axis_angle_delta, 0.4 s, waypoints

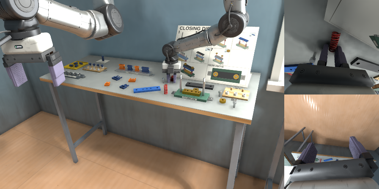R 547 -257 1118, 0 0 -100, 0 -100 0, 94. L -117 29 814, 0 0 -100, 8 100 0, 22. Base. Camera 968 80 1304, -87 -18 -47, -16 98 -8

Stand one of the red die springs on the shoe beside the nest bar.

right position: 0.0 0.0 0.0
left position: 0.0 0.0 0.0; gripper: 1.7
base: 0.0 0.0 0.0
